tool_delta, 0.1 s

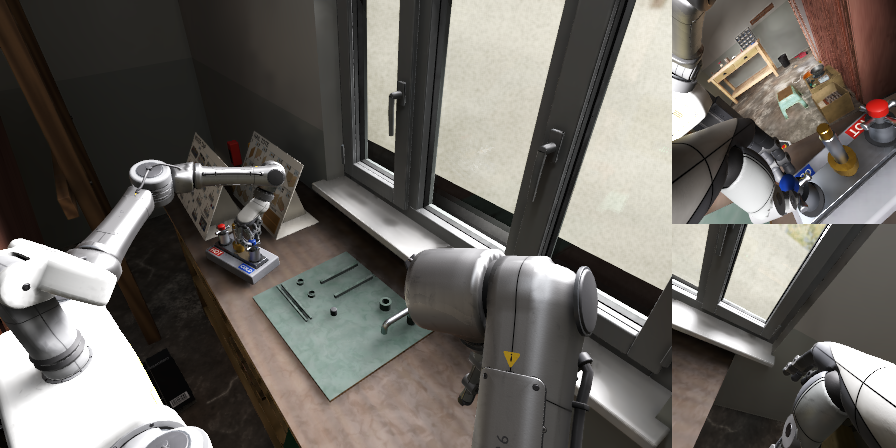R 194 466 308, 0 100 1, 96 0 27, 104, tips 9 -10 133, 25 112 135, 7 113 135, -11 113 131. L -318 778 1046, 0 100 0, 70 0 71, 18, tips 16 -32 134, 26 -66 135, 7 -67 135, -11 -46 60. Base. Camera 1690, -3 57 82, 100 5 0

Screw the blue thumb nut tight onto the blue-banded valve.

L501501499500500503499t500500500i500500500m500499500r500500500 B500500500
